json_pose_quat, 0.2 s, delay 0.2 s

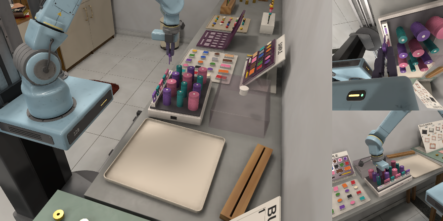R 373 395 160, 0 0 -100, 100 7 0, 7. Camera 692 -574 633, -26 75 -61, 94 33 0
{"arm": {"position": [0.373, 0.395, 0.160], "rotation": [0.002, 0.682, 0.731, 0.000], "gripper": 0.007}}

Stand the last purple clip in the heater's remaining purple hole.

{"arm": {"position": [0.371, 0.397, 0.126], "rotation": [0.001, 0.682, 0.731, 0.001], "gripper": 0.000}}
